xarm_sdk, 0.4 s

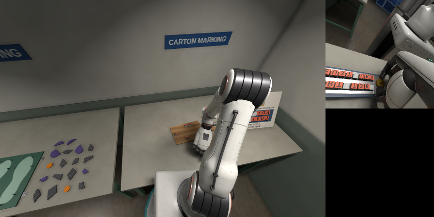R 332 -141 22, -2 0 -100, -95 30 2, 10, tips 20 44 154, 25 87 156, 9 64 89, -14 61 80, -31 60 73. Base. Camera 20 152 826, 67 -3 -74, -5 -100 0
arm.set_servo_cartesian([332.5, -141.1, 22.1, 179.1, 0.0, -107.6])
arm.set_gripper_position(59)
arm.move_thumb(20.0, 44.5, 153.8)
arm.move_index(25.2, 86.5, 155.6)
arm.move_middle(9.2, 64.0, 88.8)
arm.move_ring(-14.0, 60.7, 79.6)
arm.move_little(-31.2, 59.6, 72.5)
base.move(0.0, 0.0, 0.0)

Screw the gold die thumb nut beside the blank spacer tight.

arm.set_servo_cartesian([333.8, -141.2, 21.6, 179.1, 0.0, -107.8])
arm.set_gripper_position(79)
arm.move_thumb(19.6, 41.5, 154.2)
arm.move_index(25.0, 88.6, 156.1)
arm.move_middle(9.3, 64.1, 88.7)
arm.move_ring(-14.3, 60.5, 79.0)
arm.move_little(-30.6, 59.5, 72.5)
base.move(0.2, 0.0, 0.0)
